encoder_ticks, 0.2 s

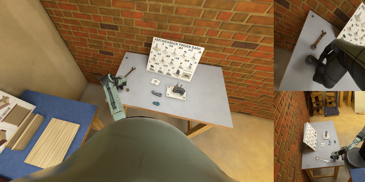R joints -25 20 80 -29 -79 55, 659 178 874, -3 2 -100, 87 -49 -3, 7, tips 23 36 129, 25 72 131, 8 53 77, -14 51 68. Torso joints 743. Base. Camera 99 5 1709, 53 3 -85, 5 -100 0
1765,2274,2954,1723,1153,2673,7,23,36,129,25,72,131,8,53,77,-14,51,68,743,0,0,2048

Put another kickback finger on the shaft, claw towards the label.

1815,2251,3043,1753,1117,2586,0,24,50,122,27,57,123,8,54,76,-14,51,67,743,0,0,2048
